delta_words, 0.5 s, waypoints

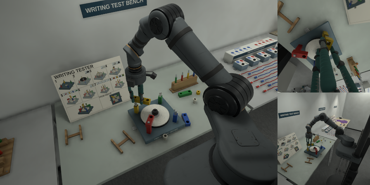R -47 638 664, 0 100 0, -64 0 77, 41. Base. Camera 786, -4 66 75, 100 7 0

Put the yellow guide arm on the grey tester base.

R left 1 down 8 near 2 tipaway 0 close 6 B500500500
